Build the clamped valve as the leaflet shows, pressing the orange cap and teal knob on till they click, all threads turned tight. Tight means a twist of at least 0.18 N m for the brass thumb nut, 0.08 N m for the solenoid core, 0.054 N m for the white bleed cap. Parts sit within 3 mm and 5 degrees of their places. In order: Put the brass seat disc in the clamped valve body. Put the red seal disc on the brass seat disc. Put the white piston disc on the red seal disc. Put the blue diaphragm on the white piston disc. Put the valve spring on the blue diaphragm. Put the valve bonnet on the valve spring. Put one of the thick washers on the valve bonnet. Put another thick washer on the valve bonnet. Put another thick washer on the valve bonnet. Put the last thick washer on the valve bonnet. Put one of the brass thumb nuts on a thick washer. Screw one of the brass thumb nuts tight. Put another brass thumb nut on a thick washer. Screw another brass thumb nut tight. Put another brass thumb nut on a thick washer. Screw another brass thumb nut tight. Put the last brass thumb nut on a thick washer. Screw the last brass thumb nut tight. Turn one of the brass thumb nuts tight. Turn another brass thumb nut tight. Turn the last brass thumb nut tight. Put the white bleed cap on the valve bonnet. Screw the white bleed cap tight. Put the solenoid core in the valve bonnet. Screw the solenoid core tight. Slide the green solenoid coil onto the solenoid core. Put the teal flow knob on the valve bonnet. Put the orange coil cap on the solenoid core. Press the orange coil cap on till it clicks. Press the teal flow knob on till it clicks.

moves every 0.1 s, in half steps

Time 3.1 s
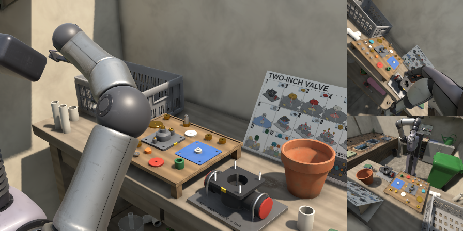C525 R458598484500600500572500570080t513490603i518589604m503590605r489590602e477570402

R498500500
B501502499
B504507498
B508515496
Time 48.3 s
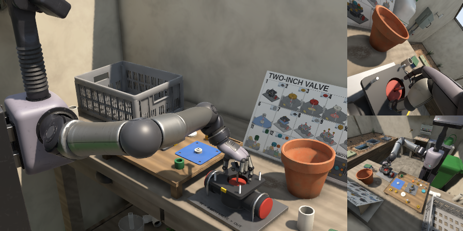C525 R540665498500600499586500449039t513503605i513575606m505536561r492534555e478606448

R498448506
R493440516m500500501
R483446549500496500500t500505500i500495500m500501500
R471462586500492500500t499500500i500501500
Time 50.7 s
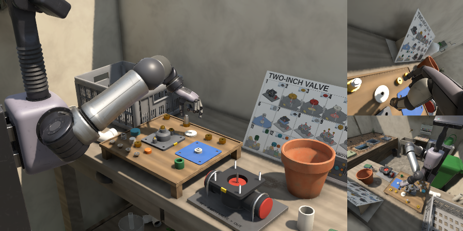C525 R510658587501600499596499472033t513508605i513571606m505537562r492534555e479595520

R495542510
R498536502m500500501r500500501
R498528500
R498520500
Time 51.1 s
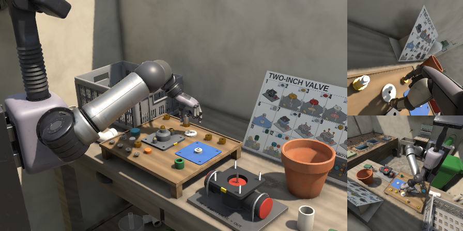C525 R510665588501600499596499472035t513507605i513572606m505537563r492534556e479598522

hold
R498506500
hold
hold
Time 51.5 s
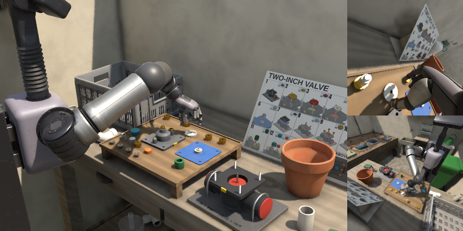C525 R510666588501600499596499473035t513507605i513572606m505537563r492534556e480598523

hold
R496512500
R496524500
R496536500
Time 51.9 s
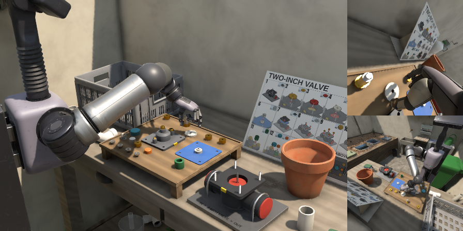C525 R510668588501600499596499473035t513507605i513572606m505537563r492534556e480599523

R496540500502500500500
R498538500
R498534500
R498528500
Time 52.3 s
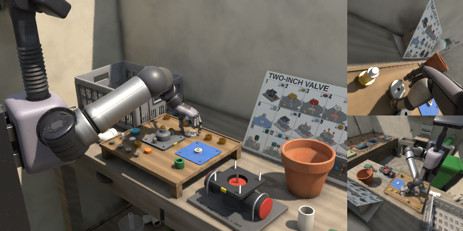C525 R510674588501600500596499473035t513507605i513572606m505537563r492534556e481602524

R498524500
R498518500
R498512500
hold
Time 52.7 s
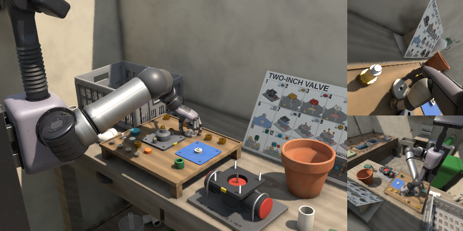C525 R510676588501600501596499473035t513507605i513572606m505537563r492534556e481603524

Rt500504500i500497500
Rt500505500
Ri500496500
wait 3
Rt501500500
hold
hold
Rt500501500
R498512500t500501500i500495500
Rt500503500i500498500
Rt500508500i500493500m500500498r500500498
Rt501513500i501489500m500500497
Rt501514499i501488499r500500497
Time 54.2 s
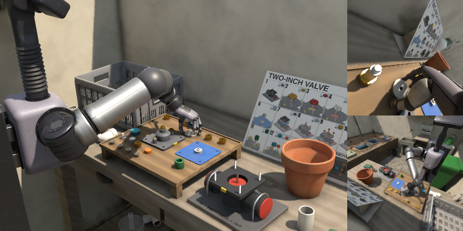C525 R510676588501600501596499473033t513508604i513570606m505537561r492534554e481603524

Ri501488499m500500497
Rt501513499i501489499m500500497r500500498
Rt501513499i501490499r500500498
Ri501489499m500500497r500500498
hold
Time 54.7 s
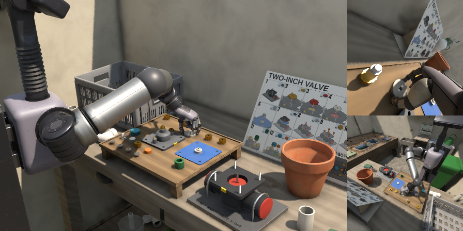C525 R509676588501600501596499473027t513511604i513564605m505537556r492534551e481603524

Rt501514499m500500498r500500498
Rm500500498r500500498
hold
Rt501515498i501490498m500500498r500501498
R502508500
R502502500
R502492500
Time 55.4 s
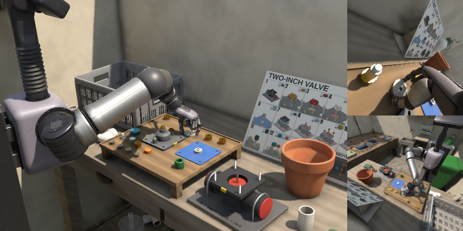C525 R509676588501600501596500473026t513511605i513564605m505537553r492535548e481603524

R502482500m500501499r500501499
R500466500
R498452500
R496434500
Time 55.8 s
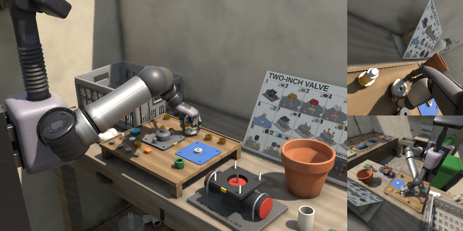C525 R510672588501600500596499472026t513513605i513565605m505538552r492536547e480601524

R498422496
R508416470500508500500
R518420441498518500500
R528440407498528500500
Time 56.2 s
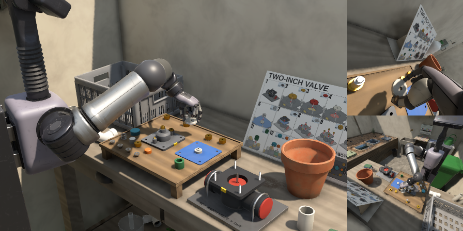C525 R510662586501600500596499471026t513513605i513565605m505538552r492536547e480595519

R535462386500534500500
R540482372500536500500
R542492368500538500500
R540496366498538500500
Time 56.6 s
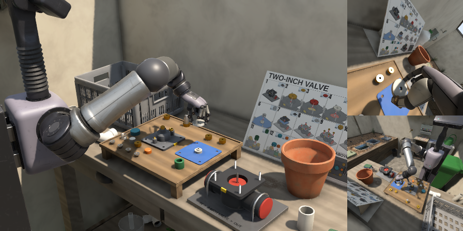C525 R517656567501600500588499453026t513513605i513565605m505538552r492536547e483591506

R540498366498540500500
R540496366498540500500
R540496368498540500500
R540498368498538500500
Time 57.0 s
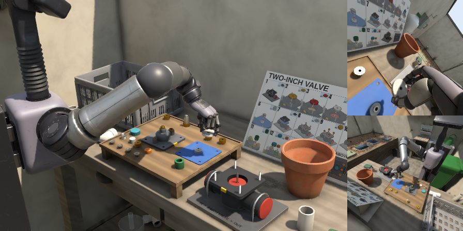C525 R524656546501600499576499435026t513513605i513565605m505538552r492536547e485590492

R540498370498538500500
R538498374498536500500e501516418
R535498380500536500500
R533498390500532500500
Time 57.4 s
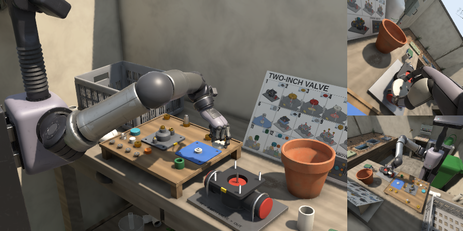C525 R531655526501600499562499421026t513513605i513565605m505538552r492536547e485591479

R532498398500530500500
R530498408498528500500
R525498413498526500500
R523500423498524498500
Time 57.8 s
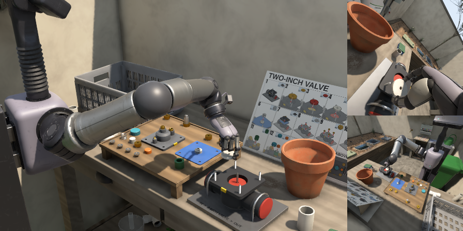C525 R536655511500600499549499413026t513513605i513565605m505538552r492536547e484594470

R520502431498520498500
R518508441498518500500
R515512449498514500500
R510518465500510500500
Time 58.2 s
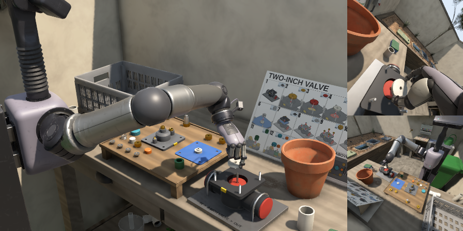C525 R539656501500600498540498408026t513513605i513565605m505538552r492536547e483596466

R505522478500506500500
R500520492
R498518498
hold
